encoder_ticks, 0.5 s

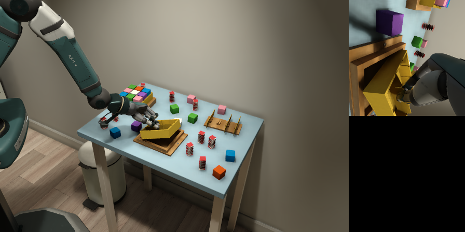R joints -5 30 130 -40 -76, 609 18 72, 66 -53 -53, 55 83 -14, 0, tips 15 42 125, 16 55 126, 6 43 69. Torso joints 555. Base. Camera 460 -831 743, 20 78 -59, 97 -23 2
1992,2393,3527,1594,1184,0,15,42,125,16,55,126,6,43,69,555,0,0,2048

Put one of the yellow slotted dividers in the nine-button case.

1994,2391,3513,1632,1228,0,16,48,123,17,50,124,6,43,69,555,0,0,2048
